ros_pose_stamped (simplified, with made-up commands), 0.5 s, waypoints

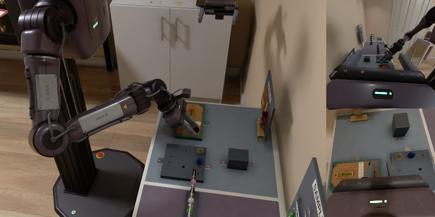R 485 -129 60, 64 3 -76, 6 -100 0, 33. L 514 174 325, -3 -100 -7, -100 3 -5, 110. Camera 572 -943 893, -17 72 -67, 98 22 -2
right_pose: {position: {x: 0.4850, y: -0.1291, z: 0.0598}, orientation: {x: -0.939, y: -0.026, z: -0.343, w: 0.009}}
right_gripper: {position: 0.0334}
left_pose: {position: {x: 0.5136, y: 0.1744, z: 0.3245}, orientation: {x: 0.497, y: -0.536, z: 0.487, w: 0.478}}
left_gripper: {position: 0.1100}

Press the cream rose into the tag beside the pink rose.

right_pose: {position: {x: 0.5213, y: -0.1908, z: 0.0538}, orientation: {x: -0.939, y: -0.026, z: -0.343, w: 0.009}}
left_pose: {position: {x: 0.5137, y: 0.1738, z: 0.3245}, orientation: {x: 0.497, y: -0.536, z: 0.487, w: 0.478}}
